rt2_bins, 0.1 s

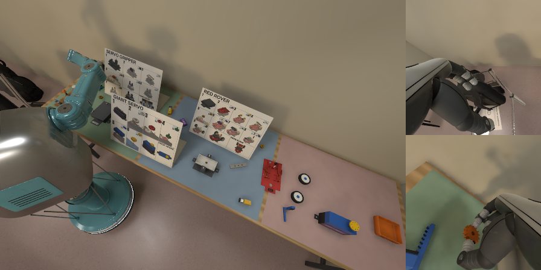R 698 -364 43, 1 0 -100, 43 -90 0, 17, tips 17 22 106, 18 63 109, 6 45 64. L 520 249 423, 0 0 -100, -100 0 0, 69, tips 15 -5 124, 24 -88 126, 7 -88 125. Base. Camera -529 -498 949, 42 -30 -86, -45 -89 9

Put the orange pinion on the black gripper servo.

0 128 128 145 128 128 128 251 128 128 128 128 128 128 128 128 128 128 128 128 128 128 128 72 128 128 128 128 128 128 128 128 128 128 128 128
